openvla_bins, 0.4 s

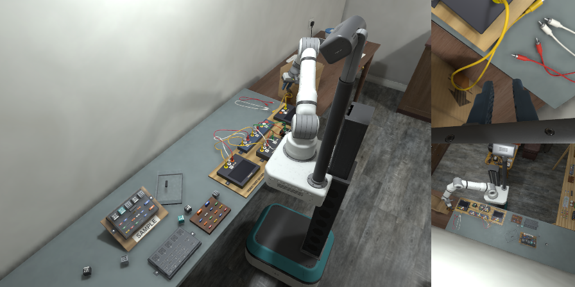R 472 -376 2043, -19 54 82, -97 4 -26, 22. Base. Camera 1279, -4 -73 -68

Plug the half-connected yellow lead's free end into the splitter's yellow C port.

127 129 153 102 170 154 52 128 128 128
